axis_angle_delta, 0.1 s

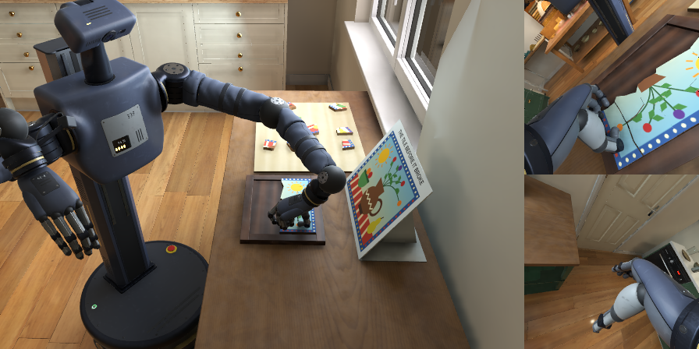R 420 -321 313, 0 0 -100, 100 0 0, 96, tips 15 -12 123, 21 106 124, 4 106 125, -13 107 122, -28 104 102. L 557 192 21, 0 1 -100, 84 55 1, 27, tips 16 -18 107, 16 -77 107, 6 -44 67, -10 -41 59, -22 -40 54. Base. Camera 1071 -532 891, -51 60 -61, 77 64 -1

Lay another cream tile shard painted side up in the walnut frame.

right position: 0.0 0.0 0.0
left position: 0.0 0.0 1.4; gripper: 2.8; thumb: 0.0 0.1 0.0; index: 0.0 0.0 0.0; middle: 0.0 0.0 0.6; ring: 0.0 0.1 0.4; little: 0.1 -0.1 0.2
